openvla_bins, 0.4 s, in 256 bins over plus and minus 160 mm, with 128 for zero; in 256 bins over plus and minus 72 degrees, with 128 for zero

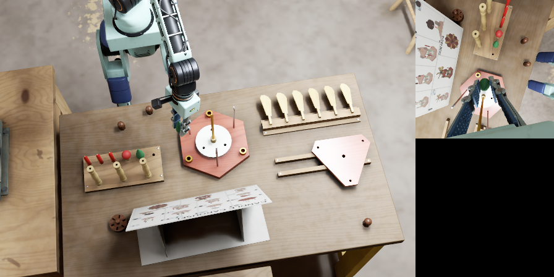R -87 -38 1726, -9 51 85, -63 -69 36, 25. Base. Camera 1747, -4 -43 -90

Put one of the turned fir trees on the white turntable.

192 98 79 129 134 141 2 128 128 128
